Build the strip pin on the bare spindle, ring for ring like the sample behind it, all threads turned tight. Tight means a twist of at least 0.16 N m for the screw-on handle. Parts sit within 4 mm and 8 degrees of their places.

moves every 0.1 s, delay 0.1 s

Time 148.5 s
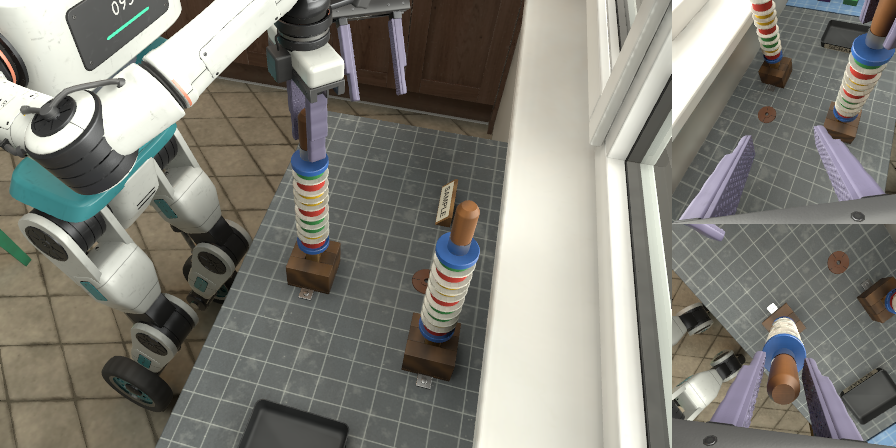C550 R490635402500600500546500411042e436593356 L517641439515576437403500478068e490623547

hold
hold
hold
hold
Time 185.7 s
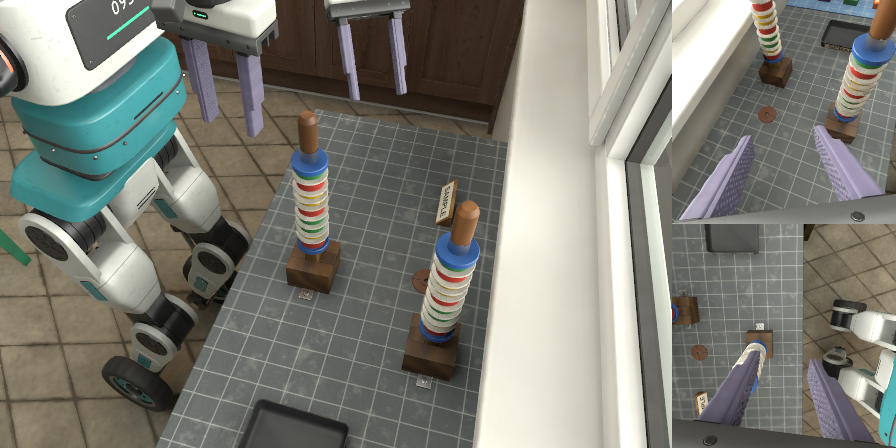C550 R468614390499600500408499539054e403555351 L517641439515576437403500478068e490622547

R519501511500483499500
R519501511500483500500
R519502511500483500500
R519503510500483499500
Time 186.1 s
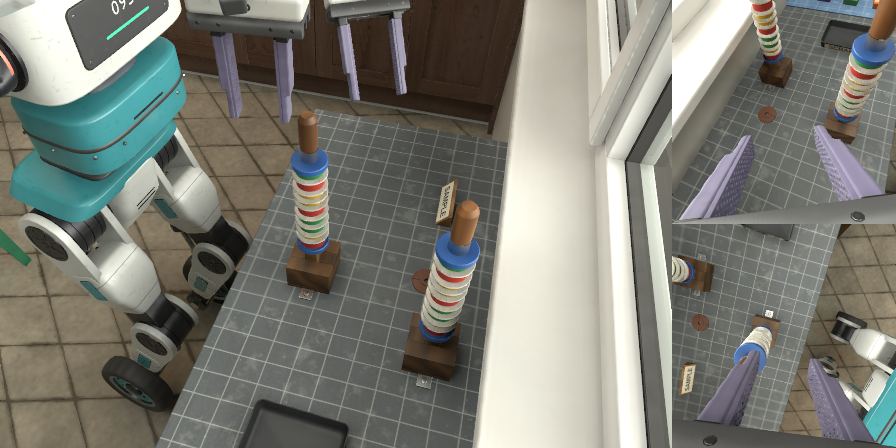C550 R476615395499600500401499512054e412556356 L517641439515576437403500478068e490622547

R519503511501483499500
R518505511500483500500
R518507510500483500500
R516509510500484499500
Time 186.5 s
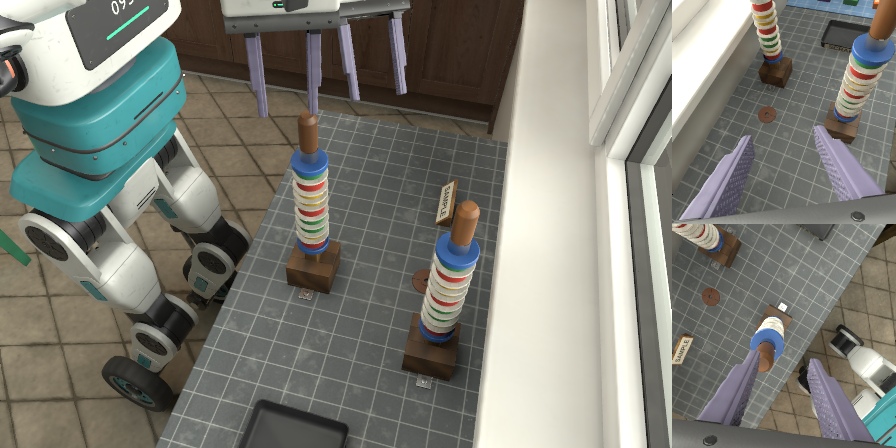C550 R485616399499600500401499485054e420559361 L517641439515576437403500478068e490622547

R512513507500487499500
R507518504500489500500
R504527502500490500500e504508496
R502535501500491499500
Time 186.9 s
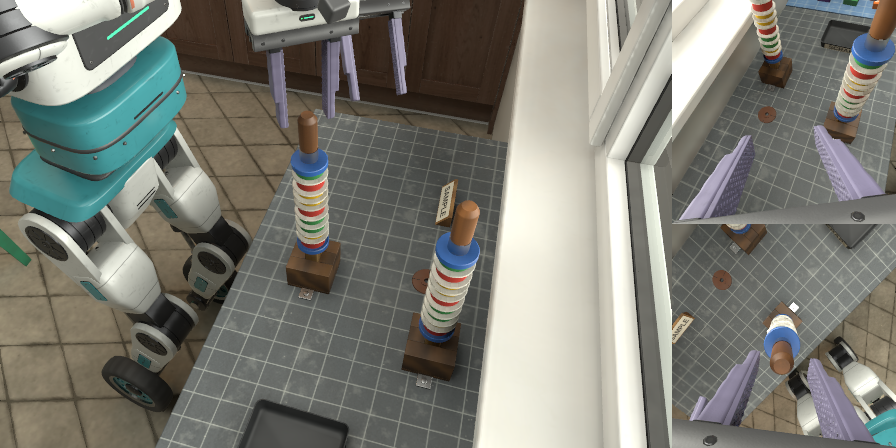C550 R489623402499600500406499466054e426563363 L517641439515576437403500478068e490622547

R501533500500492499500
R500526500500493500500
R500514500
hold
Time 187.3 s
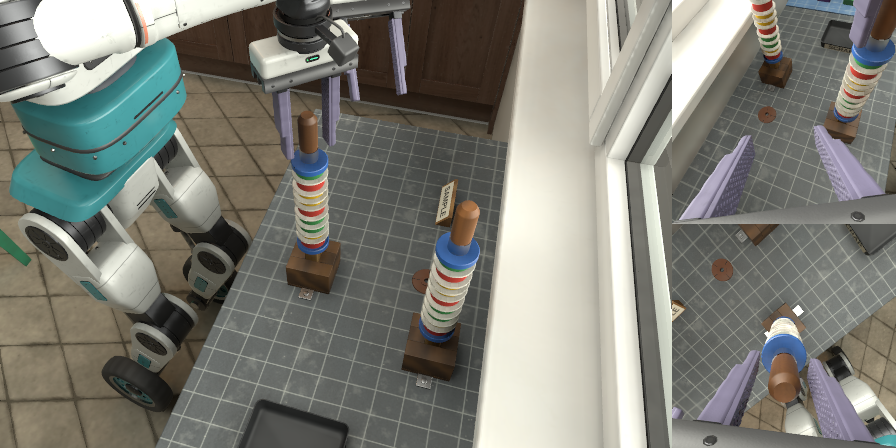C550 R490637402500600500411500455054e427568361 L517641439515576437403500478068e490622547

R500500500
hold
R500500500500500500464
hold
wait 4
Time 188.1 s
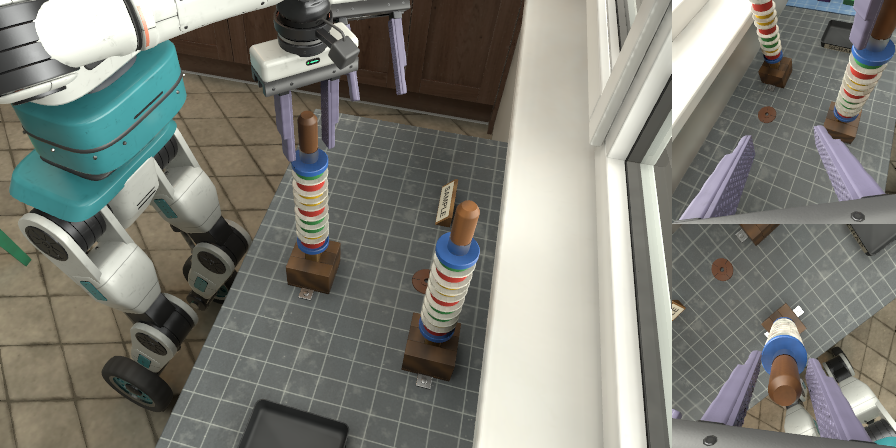C550 R490637402500600500411500455040e428569360 L517641439515576437403500478068e490622547

hold
hold
R500500500500502500500
R500500500500511500500
R500500500500521500500
